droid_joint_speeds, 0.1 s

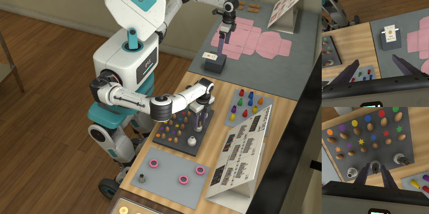R joints 102 10 -106 90 -78 76 -81, 438 4 59, 0 0 -100, 38 93 0, 44. L joints -11 116 20 97 116 -94 15, 390 459 233, 0 0 -100, 0 100 0, 128. Torso joints 295. Base. Camera 698 -1017 1223, -30 64 -71, 90 44 2

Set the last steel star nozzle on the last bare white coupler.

[0.09, 0.02, 0.08, 0.01, 0.08, 0.10, -0.01, 0.66, 0.00, 0.00, 0.00, 0.00, 0.00, 0.00, 0.00, 0.00, 0.001, 0.000, 0.000, 0.00]
